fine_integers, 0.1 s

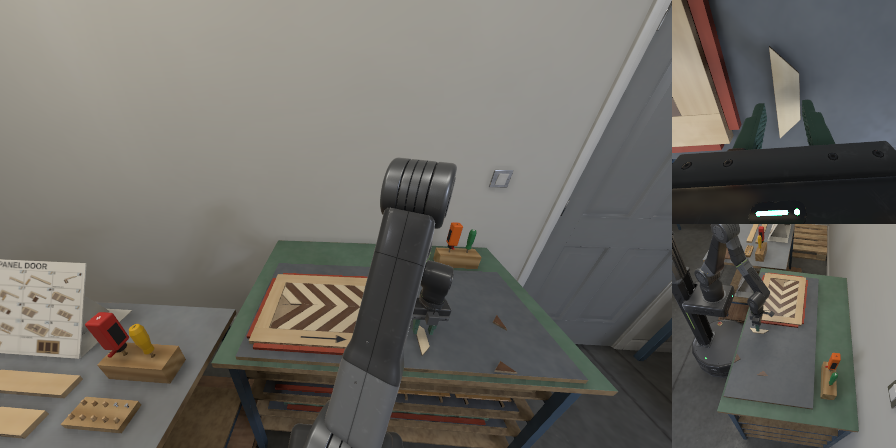R 430 -242 864, 0 1 -100, 1 -100 -1, 39. Base. Camera -78 5 1517, 88 6 -47, 7 -100 0
43044,-24248,86395,-31338,-154,-41,3926,0,0,0

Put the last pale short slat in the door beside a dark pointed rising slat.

42990,-24844,86280,-31410,-28,-33,3926,-1,13,-1
